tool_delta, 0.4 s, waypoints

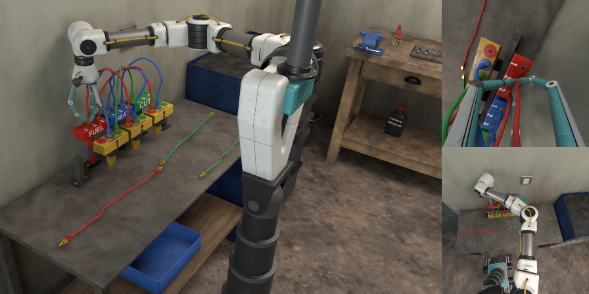R -393 740 1309, -1 100 1, -83 -1 56, 7, tips 0 -6 197, 9 7 198, -10 6 198. Base. Camera 929, 4 53 85, 100 -8 0

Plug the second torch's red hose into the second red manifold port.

R500500498500499500533t500524490i468479483m533480483 B500500500
